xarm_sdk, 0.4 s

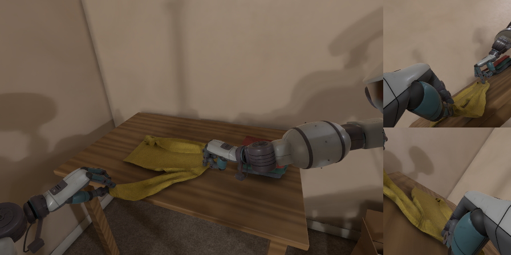R 757 18 24, 47 28 -84, 72 43 54, 0, tips 30 54 100, 26 60 154, 8 54 93. L 688 391 82, 43 -61 -67, -39 55 -74, 0, tips 22 -50 154, 30 -68 156, 6 -63 155. Base. Camera 139 238 551, 85 -23 -48, -29 -96 -5
right.set_servo_cartesian([757.5, 17.8, 24.4, 147.2, 0.0, 120.7])
right.set_gripper_position(0)
right.move_thumb(30.1, 54.1, 99.9)
right.move_index(26.0, 59.8, 153.7)
right.move_middle(8.4, 54.4, 93.0)
left.set_servo_cartesian([687.8, 391.2, 82.0, -132.2, 0.1, -145.0])
left.set_gripper_position(0)
left.move_thumb(21.5, -49.7, 154.3)
left.move_index(30.4, -68.0, 155.9)
left.move_middle(5.9, -63.5, 155.2)
base.move(0.0, 0.0, 0.0)

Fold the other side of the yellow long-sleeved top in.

right.set_servo_cartesian([757.4, 18.3, 21.7, 147.2, 0.0, 120.7])
right.move_thumb(30.8, 54.7, 100.4)
right.move_index(26.0, 59.7, 154.3)
right.move_middle(8.4, 54.2, 93.4)
left.set_servo_cartesian([687.7, 391.3, 82.0, -132.2, 0.1, -145.0])
left.move_thumb(23.2, -68.0, 148.2)
left.move_index(29.4, -54.7, 150.9)
left.move_middle(6.5, -56.7, 151.7)
base.move(0.0, 0.1, 0.0)
